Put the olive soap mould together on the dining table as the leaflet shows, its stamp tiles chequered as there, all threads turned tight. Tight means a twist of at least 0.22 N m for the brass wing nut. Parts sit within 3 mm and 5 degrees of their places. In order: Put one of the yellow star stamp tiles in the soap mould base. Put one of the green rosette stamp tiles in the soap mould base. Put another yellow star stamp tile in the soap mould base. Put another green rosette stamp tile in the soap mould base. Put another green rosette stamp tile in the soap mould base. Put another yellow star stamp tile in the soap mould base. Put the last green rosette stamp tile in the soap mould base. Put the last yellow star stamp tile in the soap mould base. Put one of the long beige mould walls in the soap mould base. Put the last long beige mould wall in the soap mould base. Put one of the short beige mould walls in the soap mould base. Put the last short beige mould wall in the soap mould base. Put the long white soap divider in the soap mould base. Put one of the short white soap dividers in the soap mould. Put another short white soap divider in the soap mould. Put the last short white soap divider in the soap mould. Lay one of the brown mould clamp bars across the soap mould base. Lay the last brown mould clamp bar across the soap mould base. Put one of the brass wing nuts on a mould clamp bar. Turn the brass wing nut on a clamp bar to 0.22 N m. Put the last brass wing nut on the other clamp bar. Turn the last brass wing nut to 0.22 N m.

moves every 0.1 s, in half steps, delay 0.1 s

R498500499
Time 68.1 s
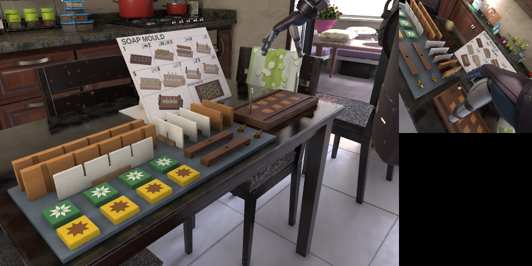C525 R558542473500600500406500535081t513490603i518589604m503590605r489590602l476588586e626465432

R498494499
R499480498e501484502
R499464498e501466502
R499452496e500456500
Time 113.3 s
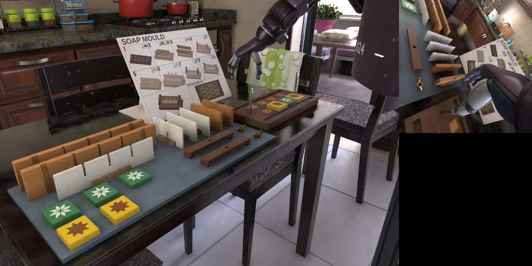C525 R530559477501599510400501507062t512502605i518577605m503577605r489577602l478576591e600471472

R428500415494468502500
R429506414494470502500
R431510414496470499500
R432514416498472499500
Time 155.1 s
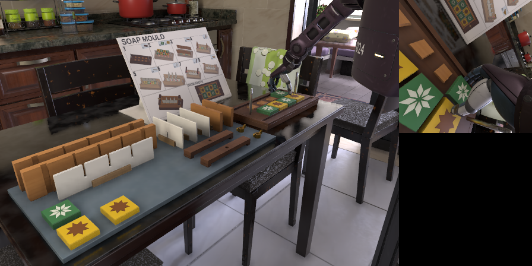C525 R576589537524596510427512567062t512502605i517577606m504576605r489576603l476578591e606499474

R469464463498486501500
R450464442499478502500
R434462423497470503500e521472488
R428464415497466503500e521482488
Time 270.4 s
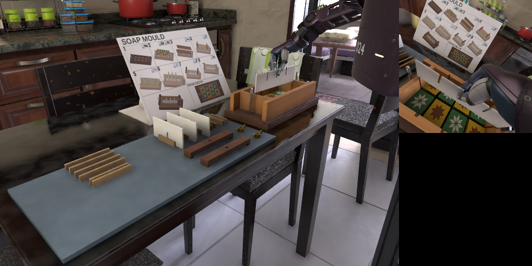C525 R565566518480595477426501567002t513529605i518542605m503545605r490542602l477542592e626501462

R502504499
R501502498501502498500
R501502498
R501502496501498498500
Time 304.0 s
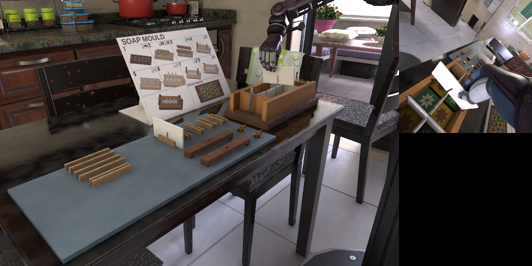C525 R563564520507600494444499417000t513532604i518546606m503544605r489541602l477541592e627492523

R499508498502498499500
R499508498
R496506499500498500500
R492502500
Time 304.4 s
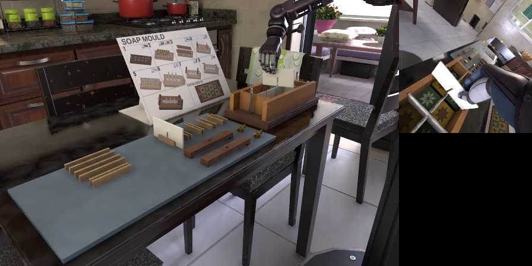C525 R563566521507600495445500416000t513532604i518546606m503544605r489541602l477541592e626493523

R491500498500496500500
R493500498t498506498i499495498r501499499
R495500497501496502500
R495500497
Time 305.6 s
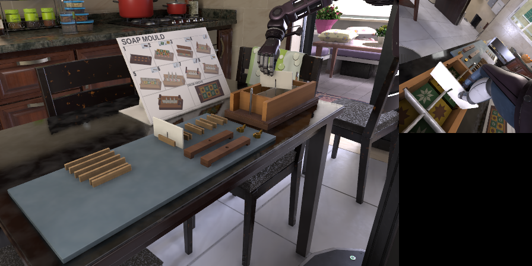C525 R562567521503600499447500415000t512532604i517546606m503544605r490542602l477541592e626494523

R502502493506500505500
R504502493506502505500
R504500493503502503500
hold
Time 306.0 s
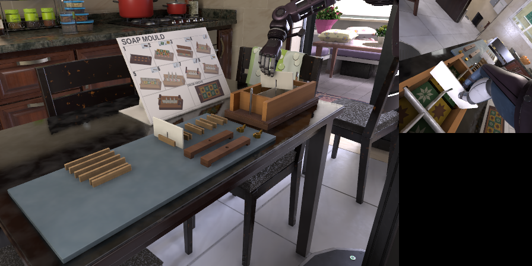C525 R563568520500600502447501415000t511532604i517546606m503544605r490542602l477541592e628493522

hold
R499500498t501506498
hold
hold
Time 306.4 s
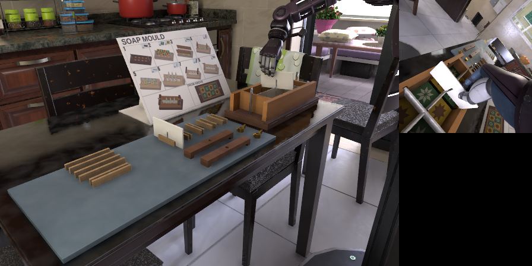C525 R563568520500600502447501415000t512532604i517545606m503544605r490542602l477541592e628493522

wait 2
R499490496
R499482496
R501480498498504501500
R504482499496510501500
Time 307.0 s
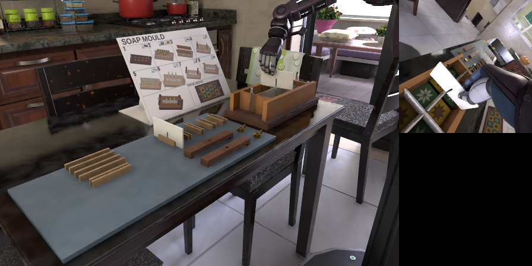C525 R563566520500600502447501415000t512532604i517545606m503544605r490542602l477541592e629492522

R503486497496510501500
R501490498496508501500
R501492498
hold
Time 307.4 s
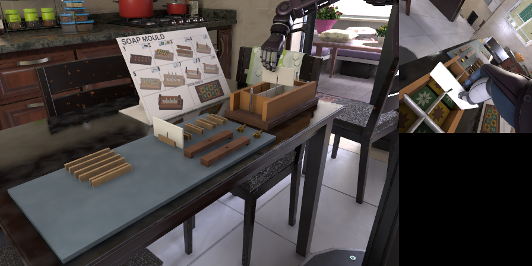C525 R564563520499600499442498419000t512532604i517545606m503544605r490542602l477541592e632492521

R499498496
hold
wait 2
R498502499497500497500
R498506499494500495500
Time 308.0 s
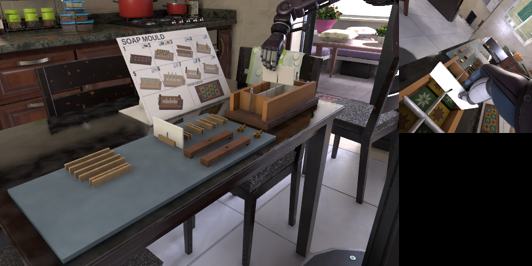C525 R564563520499600498441498419000t512532604i517545606m503544605r490542602l477541592e632492521

R498508499493500496500
R498508499493500498500
R499510498
R499510498
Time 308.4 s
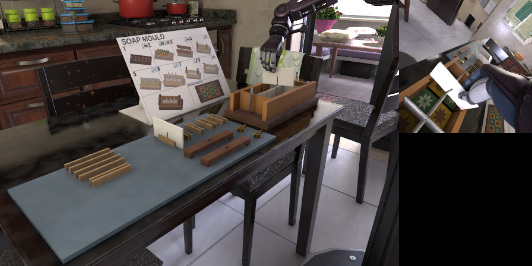C525 R563565520501600493441495419000t512532604i517545606m503544605r490542602l477541592e629494522

R496506499
R492502502499498498500
R492500500499496498500
R491500498500496500500
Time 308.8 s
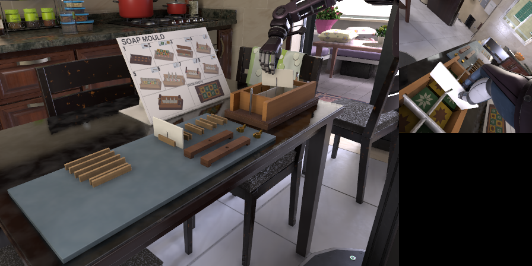C525 R563566521502600493442495418000t512532604i517545606m503544605r490542602l477541592e628494522

R493498498502496501500
R495500497
R498502499500500500500
R500504500500504500500
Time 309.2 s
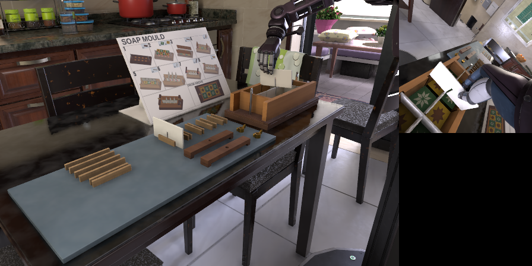C525 R562566521502600494444496417000t512532604i517546606m503544605r490542602l477541592e627495523

R501504498502504501500
R501504498503502503500
R501502498503500503500
R501502498506498505500
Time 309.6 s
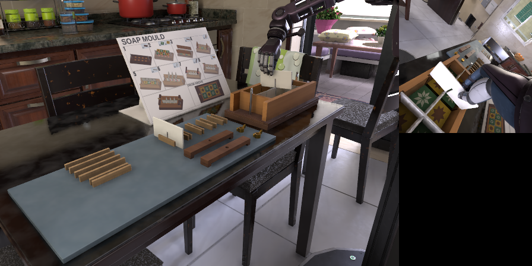C525 R562567521500600495442496418000t512532604i517546606m503544605r490542602l477541592e628495522

R501502496506496505500
R501502496504496505500
R504502493506500505500
R504502493506502505500
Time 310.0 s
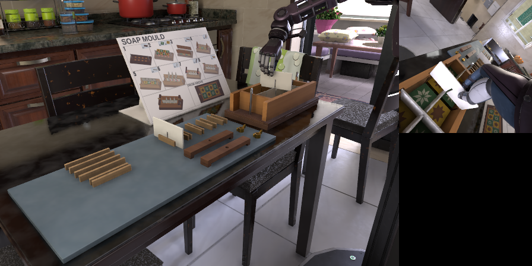C525 R562568521496600499444497417000t512532604i517546606m503544605r490542602l477541592e630495522

R502500493
hold
hold
hold
R499498498
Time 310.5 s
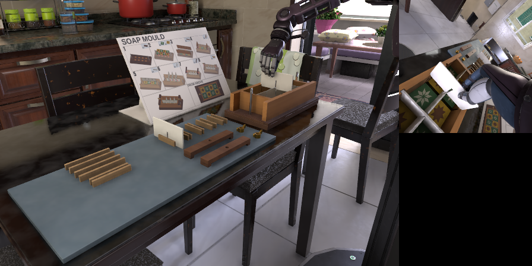C525 R563568520495600500443497418000t512532604i517546606m503544605r490542602l477541592e631495521

hold
R500500500
hold
hold
R499498496
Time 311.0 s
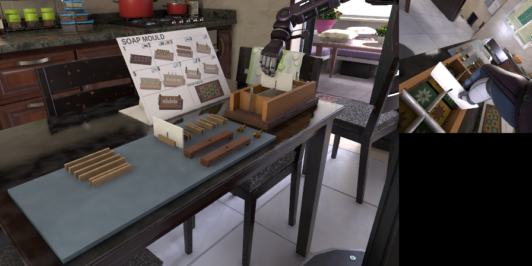C525 R563568520495600500443497418000t512532604i517546606m503544605r490542602l477541592e631495521

hold
R499504498502500499500t502514496i500492497m501495498
R499514498504500499500t503524490i499487494m501493496r500498499
R499524496t504531484i499482491m501490495r500497498
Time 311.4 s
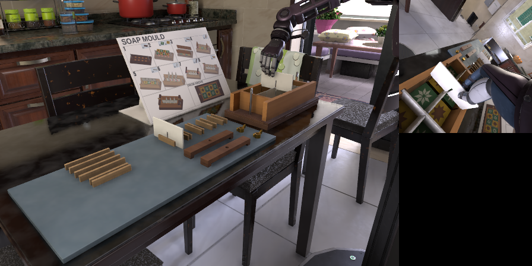C525 R563568520495600500443497418000t512532604i517545606m503544605r490542602l477541592e631495521

R499532496
R499536498r501497499
R499538498m498490494
R499534496
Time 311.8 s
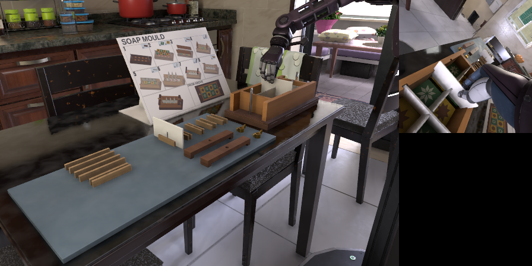C525 R563575520495600501443498418000t514534604i517545605m507543605r489541601l477541592e630498522

R499526496
R499516498t501516493i499491496m498494497r500499499
Rt500501500i500501500m500500501r499500500
Rt500498500i500502500m501502500r500502500l500502500
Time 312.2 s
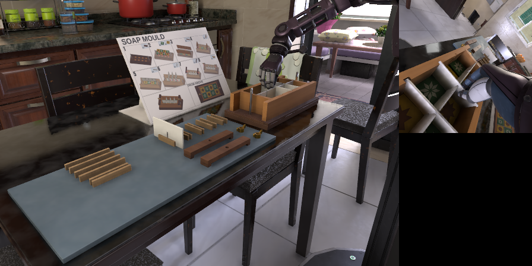C525 R563581520495600501444498417000t514533604i517545605m507543605r490541602l477541592e628501522

Rt500496500i500504500m502504500r500504500l500504500
Rt500493499i500508500m501507500r501509500l500512500
Rt499493499m499507500r500507500l500512500
Rt499496500i500505500m498505500r500508500l500508500
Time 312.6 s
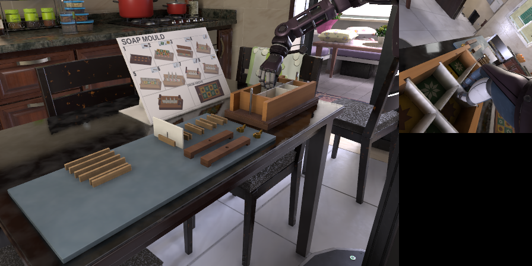C525 R563581520495600501443498418007t514529604i517549605m508548606r490546602l477546592e628501522

Rm497502499l500505500
hold
Rm498500500
hold
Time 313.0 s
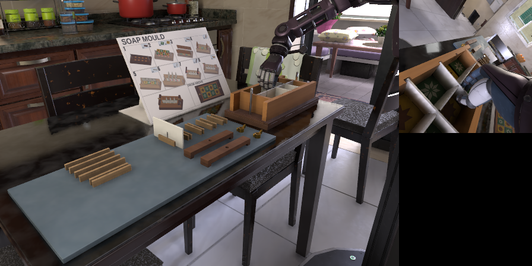C525 R563581520495600501443498418016t513525604i518554605m504553605r490554602l477556592e628501522

hold
R499484496
R496468495t500498500i500502500m500502500r500502501l500502500
R488466489
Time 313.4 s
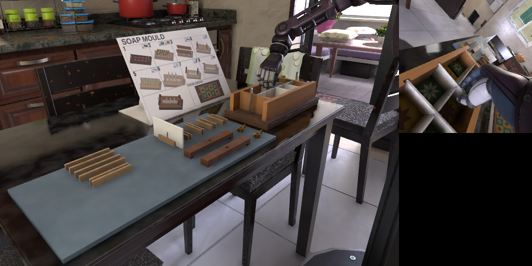C525 R563578520495600501443498418017t513524604i518554605m504554605r490554602l477556592e629500522

R474470481r500502500
R446476464
R424480447
R413482438
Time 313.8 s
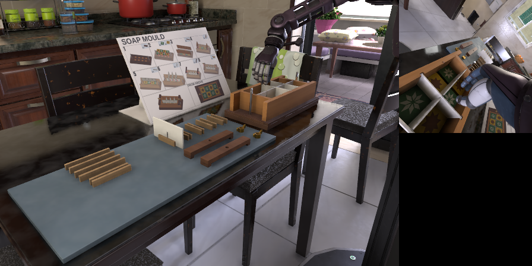C525 R553572513495600501444499417020t513523604i518555605m504555605r490556602l477558592e622497524

R408484435499500498500
R411486436
R411486436
R409488437
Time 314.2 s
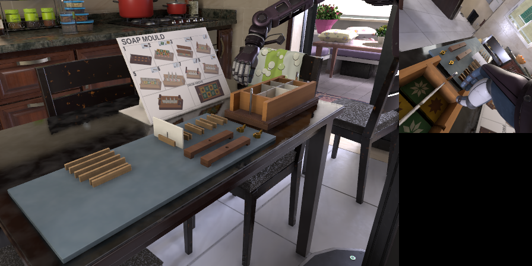C525 R536570501497600501444499417020t513523604i518555605m504555605r490556602l477558592e609496525

R408490435501498502500
R409494437
R411496436
R410498434
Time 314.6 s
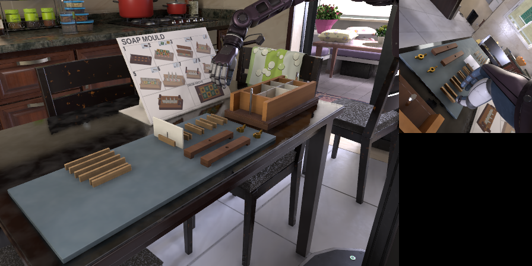C525 R517568488497600501444499417020t513523604i518555605m504555605r490556602l477558592e590497523

R412502434
R414506433502502499500
R416508431
R417510428501504502500
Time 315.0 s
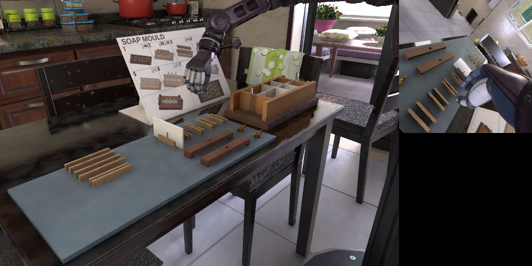C525 R498569473497600501444500417020t513523604i518555605m504555605r490556602l477558592e570501515

R420510425501506502500
R425512426502508501500
R428514429502508501500e432510430
R442516442501506502500
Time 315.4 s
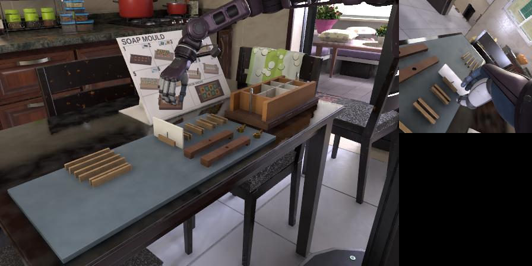C525 R481572457498600502440500420020t513523604i518555605m504555605r490556602l477558592e553505502

R458518456501504502500
R479520477
R494516493
R502512501
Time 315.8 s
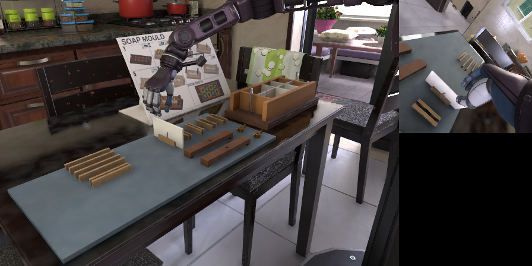C525 R473576449498600502438500421020t513523604i518555605m504555605r490556602l477558592e544508491

hold
R501502498
R501500498
hold
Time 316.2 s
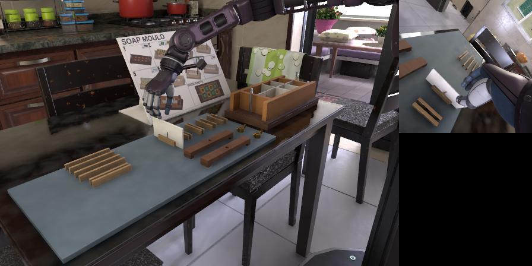C525 R473578450497600502438500421020t513523604i518555605m504555605r490556602l477558592e544509490

hold
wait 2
R506496498
hold
hold
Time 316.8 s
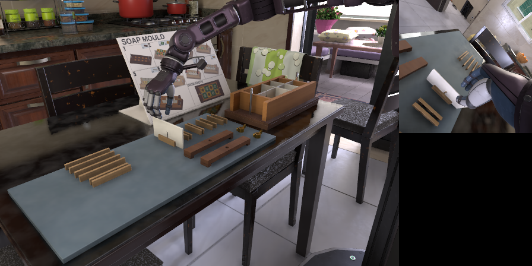C525 R473577450497600502438500421020t513523604i518555605m504555605r490556602l477558592e544509491

hold
R502510499
R502520499500502500500
R502526499
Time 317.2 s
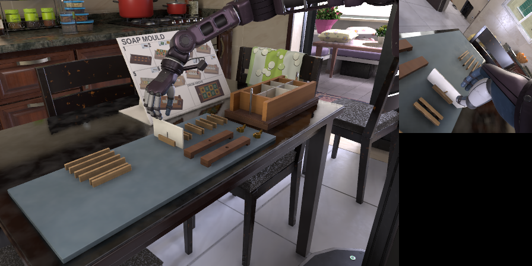C525 R473579450497600502438500421020t513523604i518555605m504555605r490556602l477558592e544509491

R501526498t500505500i500496500m500495500r500496500l500494500
R504522499
R504516499t500505500i500495500m500494500r500496500l500494499
Rt500505500i500495500m500494500r500496500l500493499
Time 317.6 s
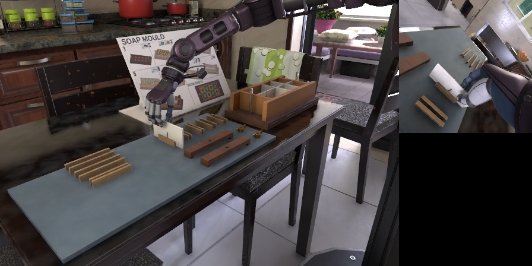C525 R474584450497600502438500422012t513527605i518552605m504551606r490553602l477552592e544512489

R501502498t500504500i500495500m500494500r500496500
Rt500505500i500495500m500494500r500496500l500495500
Rt500505500i500495500m500495500r500495500l500496500
Rt500501500i500495500m500499499
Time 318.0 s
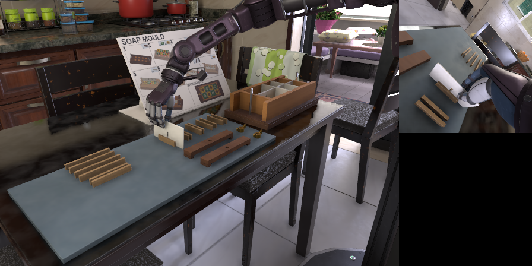C525 R473585450497600502438500422002t513531605i518546606m504545606r490548602l477546591e544513488

Rt500505498i500498499m500498498r500492500l500496500
Rt501507497i500498498
Rt501509497i500498498m500496499r500494500
R502496499i500497499r500499499l500498500
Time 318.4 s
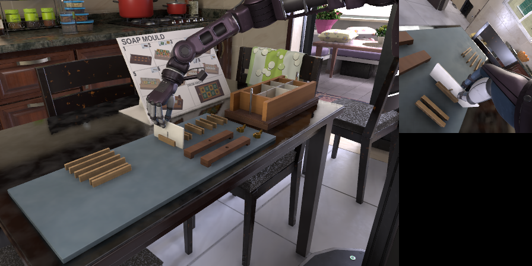C525 R473585450497600502438500422001t513531605i518545605m503544605r489542603l477541592e544513488

R502484499t500508498m500497499r500498499
R504470501
R512464505
R525462514
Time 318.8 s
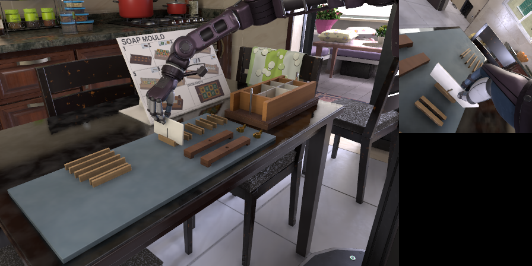C525 R474581450497600502438500422000t513531605i518545605m503543606r489541603l476540592e544512490

R549462534499500498500e536462554
R571462552497500497500
R586462561i499495498
R589462562497500497500
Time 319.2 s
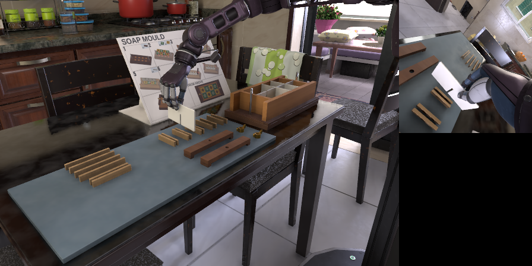C525 R487573460498600501438500422000t513532605i518546606m503543606r489541602l477540592e556503505

R589460564
R589460562496500495500
R589460562496498495500
R584456561496496495500
